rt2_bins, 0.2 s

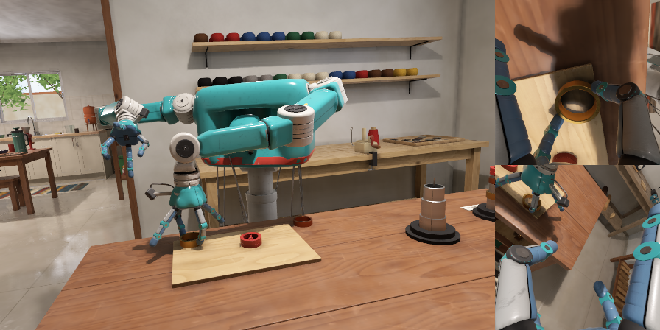R 460 -245 216, 70 41 -58, 51 -86 1, 69, tips 0 -42 123, 96 0 109, 0 41 123, -94 0 111. L 534 -15 27, 4 -2 -100, -44 -90 0, 54, tips 0 32 123, 96 0 108, 0 -36 123, -96 0 108. Base. Camera 1135 363 319, -92 -34 -18, -33 94 -7

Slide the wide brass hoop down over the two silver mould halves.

0 128 128 128 128 128 128 114 128 128 128 128 128 128 128 128 128 128 128 128 128 128 129 128 128 128 180 128 123 126 125 128 130 128 136 125 131 128 130 128 128 128
